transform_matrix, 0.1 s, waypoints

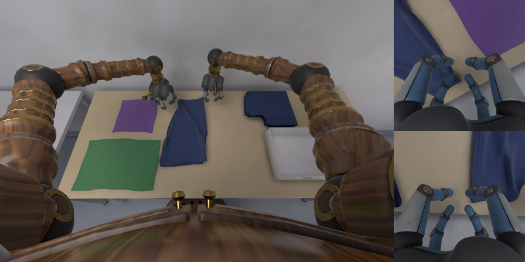R 770 -116 906, -1 0 -100, 69 72 -1, 47, tips 0 -34 179, 33 0 178, 0 33 179, -34 0 179. L 731 180 906, 0 0 -100, -4 100 0, 47, tips 0 34 179, 33 0 179, 0 -33 179, -33 0 179. Base. Camera 104 -1 1705, 46 -2 -89, -3 -100 0
right matrix: -0.720 0.694 -0.012 0.770 0.694 0.720 -0.002 -0.116 0.008 -0.010 -1.000 0.906; gripper: 0.047; thumb: 0.000 -0.034 0.179; index: 0.033 0.000 0.178; middle: 0.000 0.033 0.179; ring: -0.034 0.000 0.179
left matrix: -0.999 -0.040 -0.001 0.731 -0.040 0.999 0.002 0.180 0.001 0.002 -1.000 0.906; gripper: 0.047; thumb: 0.000 0.034 0.179; index: 0.033 0.000 0.179; middle: 0.000 -0.033 0.179; ring: -0.033 0.000 0.179
base: 0.000 0.000 0.000

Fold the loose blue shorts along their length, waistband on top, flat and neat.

right matrix: -0.794 0.608 -0.005 0.774 0.608 0.794 0.005 -0.113 0.007 0.001 -1.000 0.905; index: 0.034 0.000 0.179
left matrix: -1.000 -0.005 -0.003 0.743 -0.005 1.000 0.002 0.172 0.002 0.002 -1.000 0.903; gripper: 0.048; index: 0.034 0.000 0.179; middle: 0.000 -0.034 0.179; ring: -0.034 0.000 0.179
base: 0.001 0.000 0.000
